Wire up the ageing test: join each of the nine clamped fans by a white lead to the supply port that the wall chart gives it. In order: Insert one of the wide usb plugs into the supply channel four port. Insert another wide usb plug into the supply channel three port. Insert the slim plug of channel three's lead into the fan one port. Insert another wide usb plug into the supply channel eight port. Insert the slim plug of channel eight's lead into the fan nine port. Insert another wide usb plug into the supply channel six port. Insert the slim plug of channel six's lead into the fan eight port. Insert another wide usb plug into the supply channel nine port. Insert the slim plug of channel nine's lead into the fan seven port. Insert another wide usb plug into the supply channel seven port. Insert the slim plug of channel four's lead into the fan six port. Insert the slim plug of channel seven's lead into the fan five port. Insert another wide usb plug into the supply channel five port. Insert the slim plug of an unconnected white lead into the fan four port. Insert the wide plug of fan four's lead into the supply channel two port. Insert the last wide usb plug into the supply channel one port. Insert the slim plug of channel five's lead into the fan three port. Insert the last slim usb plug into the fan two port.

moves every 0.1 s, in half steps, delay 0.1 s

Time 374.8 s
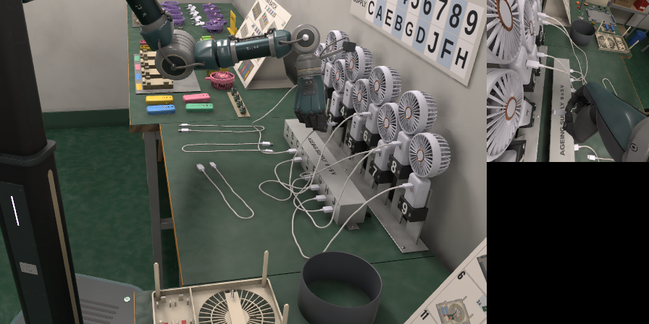C530 R555634525536591519480527406000t514539607i519551608m507544566r490542559l478540553e460597544

Rm499500503l501499502
Rt504507496i501494496l501499502
hold
R494498498t504506497m500500501r500500501
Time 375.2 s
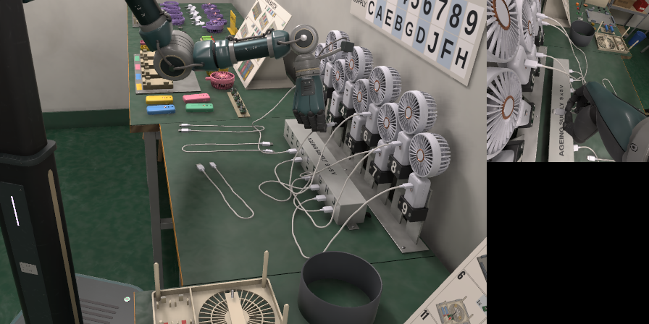C530 R555634525536591518480527406000t515538607i520551608m506544569r490541562l479540556e459597544

R482502498500492500500
R464506497498482500500t503507496
R440510495496470502500
R424514496496462502500t503509495i500492495
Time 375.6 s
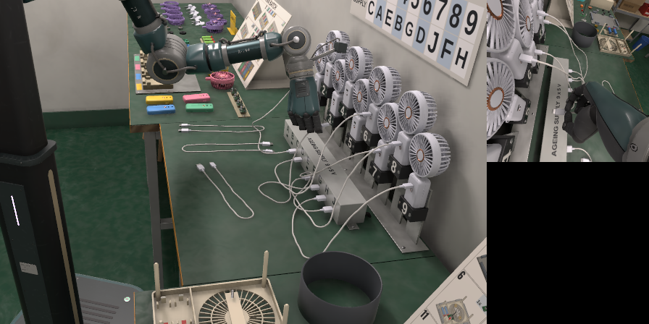C530 R550635524534592521489526404000t515538607i521551608m506544570r490541562l479539556e454600543

R416518495496458502500
R416518495494456501500
R420518495492450499500t504507496i501494496m500500499r500500499l500500499e404522426
R422520497492444499500t504506497i501495497e408516376
